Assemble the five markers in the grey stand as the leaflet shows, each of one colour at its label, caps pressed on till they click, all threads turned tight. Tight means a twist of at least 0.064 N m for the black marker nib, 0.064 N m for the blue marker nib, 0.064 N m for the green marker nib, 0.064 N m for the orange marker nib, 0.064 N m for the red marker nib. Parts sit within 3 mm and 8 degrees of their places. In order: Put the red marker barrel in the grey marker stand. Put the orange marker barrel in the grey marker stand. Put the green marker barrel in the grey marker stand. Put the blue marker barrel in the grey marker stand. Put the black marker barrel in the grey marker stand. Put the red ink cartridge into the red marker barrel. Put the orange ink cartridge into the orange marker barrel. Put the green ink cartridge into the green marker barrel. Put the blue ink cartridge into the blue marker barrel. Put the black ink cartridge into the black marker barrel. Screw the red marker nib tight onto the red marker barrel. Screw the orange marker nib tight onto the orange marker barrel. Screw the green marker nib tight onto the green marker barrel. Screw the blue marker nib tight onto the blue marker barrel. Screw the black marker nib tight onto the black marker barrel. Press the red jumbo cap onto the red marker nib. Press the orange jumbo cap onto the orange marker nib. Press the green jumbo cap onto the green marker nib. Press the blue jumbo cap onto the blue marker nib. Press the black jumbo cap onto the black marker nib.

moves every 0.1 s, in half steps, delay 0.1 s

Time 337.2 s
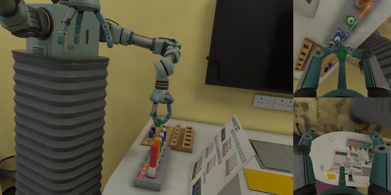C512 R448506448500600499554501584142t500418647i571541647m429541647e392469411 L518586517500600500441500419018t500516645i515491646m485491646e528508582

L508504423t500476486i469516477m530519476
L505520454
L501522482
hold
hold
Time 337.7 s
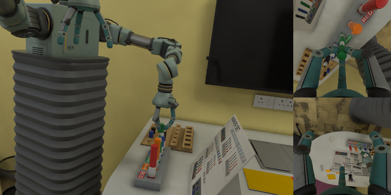C512 R448506448500600500554500584142t500418647i571541647m429541647e392469411 L519588503500600501441500419018t500516645i515491645m485491646e526510571

hold
hold
hold
hold
L501496504
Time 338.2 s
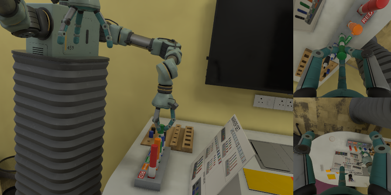C512 R448506448500600500554500584142t500418647i571541647m429541647e392469411 L519588503500600500441500419018t500516645i515491645m485491646e526510571

hold
hold
hold
L498502501
L496508501
L495520503
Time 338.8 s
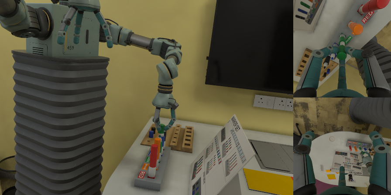C512 R448506448500600500554500584142t500418647i571541647m429541647e392469411 L519588504500600500441500419018t500516645i515491645m485491646e526510571

L497530503
L497534503
L499530502
L499524502
L499522504
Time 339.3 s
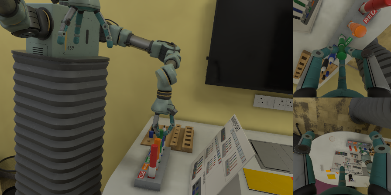C512 R448506448500600500554500584142t500418647i571541647m429541647e392469411 L519595504500600500441500419018t500516645i515491645m485491646e525515570

L498520501
L498520501i470518477
L497522503
L498528506
L498528506
